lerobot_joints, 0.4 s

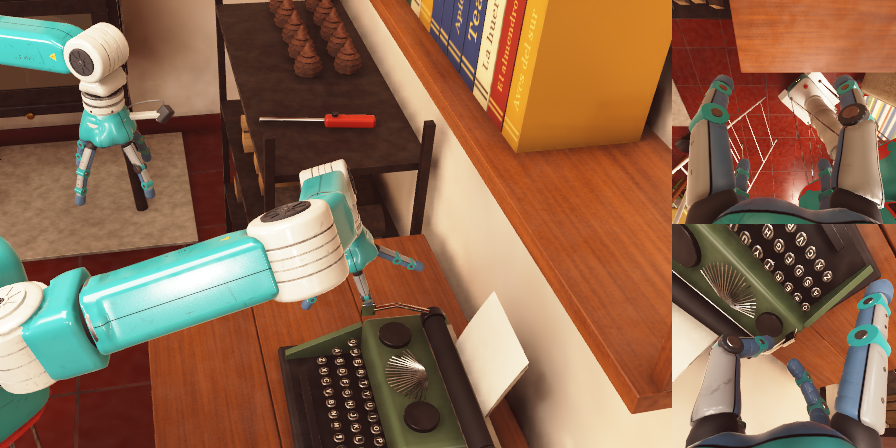R joints 100 72 -111 91 91 -65 -4, 541 -432 187, 20 -24 -95, 73 68 -2, 24, tips 0 -23 121, 94 0 110, 0 14 120, -94 0 110. L joints 106 21 -69 80 -77 97 -8, 418 -37 315, 0 0 -100, 0 -100 0, 126, tips 0 73 123, 73 0 123, 0 -73 123, -73 0 123. Torso joints 427. Camera -327 -878 1074, 68 40 -61, 53 -85 4
{"right_j1.pos": 100.3, "right_j2.pos": 71.5, "right_j3.pos": -111.0, "right_j4.pos": 90.8, "right_j5.pos": 90.5, "right_j6.pos": -64.8, "right_j7.pos": -4.5, "right_grip.pos": 19, "right_thumb_x.pos": 0.0, "right_thumb_y.pos": -23.1, "right_thumb_z.pos": 121.1, "right_index_x.pos": 94.2, "right_index_y.pos": 0.0, "right_index_z.pos": 110.4, "right_middle_x.pos": 0.0, "right_middle_y.pos": 14.2, "right_middle_z.pos": 119.5, "right_ring_x.pos": -94.2, "right_ring_y.pos": 0.0, "right_ring_z.pos": 110.4, "left_j1.pos": 105.5, "left_j2.pos": 21.1, "left_j3.pos": -68.7, "left_j4.pos": 79.5, "left_j5.pos": -76.7, "left_j6.pos": 96.9, "left_j7.pos": -8.2, "left_grip.pos": 100, "left_thumb_x.pos": 0.0, "left_thumb_y.pos": 72.7, "left_thumb_z.pos": 123.1, "left_index_x.pos": 72.8, "left_index_y.pos": 0.0, "left_index_z.pos": 123.1, "left_middle_x.pos": 0.0, "left_middle_y.pos": -72.8, "left_middle_z.pos": 123.1, "left_ring_x.pos": -72.8, "left_ring_y.pos": 0.0, "left_ring_z.pos": 123.1, "t1.pos": 427.4}

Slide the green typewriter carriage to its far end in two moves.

{"right_j1.pos": 99.6, "right_j2.pos": 71.1, "right_j3.pos": -111.1, "right_j4.pos": 90.5, "right_j5.pos": 89.7, "right_j6.pos": -64.2, "right_j7.pos": -3.6, "right_grip.pos": 27, "right_thumb_x.pos": 0.0, "right_thumb_y.pos": -24.1, "right_thumb_z.pos": 123.1, "right_index_x.pos": 96.2, "right_index_y.pos": 0.0, "right_index_z.pos": 108.4, "right_middle_x.pos": 0.0, "right_middle_y.pos": 24.2, "right_middle_z.pos": 123.5, "right_ring_x.pos": -96.2, "right_ring_y.pos": 0.0, "right_ring_z.pos": 108.4, "left_j1.pos": 105.6, "left_j2.pos": 21.0, "left_j3.pos": -68.7, "left_j4.pos": 79.4, "left_j5.pos": -76.6, "left_j6.pos": 97.0, "left_j7.pos": -8.3, "left_grip.pos": 100, "left_thumb_x.pos": 0.0, "left_thumb_y.pos": 72.7, "left_thumb_z.pos": 123.1, "left_index_x.pos": 72.8, "left_index_y.pos": 0.0, "left_index_z.pos": 123.1, "left_middle_x.pos": 0.0, "left_middle_y.pos": -72.8, "left_middle_z.pos": 123.1, "left_ring_x.pos": -72.8, "left_ring_y.pos": 0.0, "left_ring_z.pos": 123.1, "t1.pos": 427.4}
